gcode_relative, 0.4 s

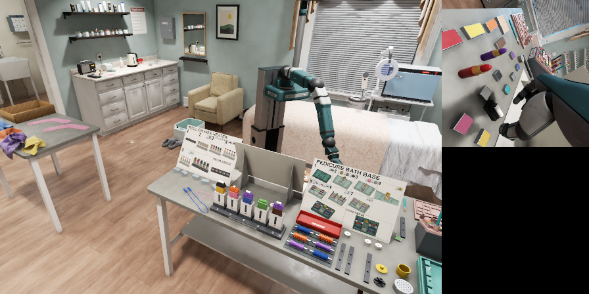R 744 -90 77, 20 -42 -88, 90 43 -1, 29, tips 15 17 124, 15 77 125, 6 43 75. Base. Camera 1595 -1235 958, -80 38 -46, 42 91 1

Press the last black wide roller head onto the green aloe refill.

G91 G1 X7.9 Y-3.8 Z-13.2 A-0.1 B0.1 C-0.4 S28.8
